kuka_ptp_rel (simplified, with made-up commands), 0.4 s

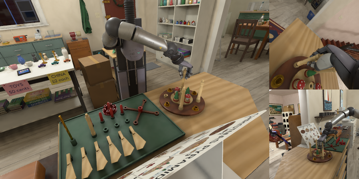R joints 116 1 60 89 -49 -27 -17, 429 215 124, 0 3 -100, 14 99 3, 8, tips 13 28 104, 17 51 106, 3 46 106, -11 43 103. Torso joints 745. Base. Camera 1015 -211 485, -82 17 -54, 25 97 -7

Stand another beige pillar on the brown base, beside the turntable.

PTP_REL {A1 -0.41, A2 -0.13, A3 -0.65, A4 0.16, A5 -0.38, A6 1.06, A7 -0.08}
GRIP(0.0)
